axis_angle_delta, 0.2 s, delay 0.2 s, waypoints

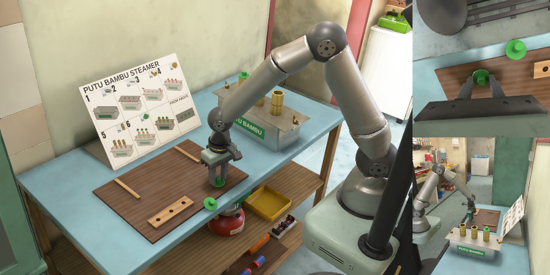R 421 248 37, 0 0 -100, 11 99 0, 36. Camera -256 1012 896, 57 -59 -57, -71 -70 2

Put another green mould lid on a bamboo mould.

position: 0.0 0.0 -0.1; gripper: 0.0
